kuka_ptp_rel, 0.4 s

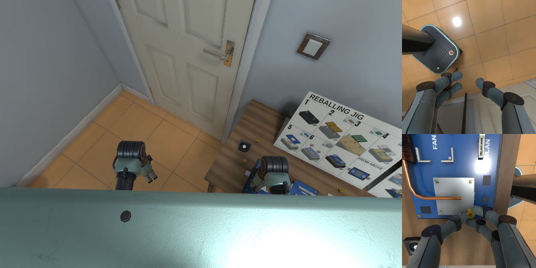R joints -21 -2 100 -2 -79 -153, 288 -230 46, 0 0 -100, -89 46 0, 1, tips 0 -11 145, 12 14 147, -12 1 144. L joints -18 -3 104 -4 -88 -140, 307 231 82, -3 3 -100, 77 64 -1, 24, tips 0 21 145, 12 -20 147, -12 -20 146. Torso joints 932. Base. Camera 114 1 872, 43 1 -90, 3 -100 0

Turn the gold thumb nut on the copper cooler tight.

R: PTP_REL {A1 0.06, A2 0.40, A3 0.02, A4 0.40, A5 0.02, A6 40.81}
R: GRIP(0.0)
R: SET_index({index_x 0.0, index_y -1.2, index_z -0.9})
L: PTP_REL {A1 0.01, A2 0.05, A3 -0.02, A4 0.06, A5 0.01, A6 0.01}
L: GRIP(24.0)
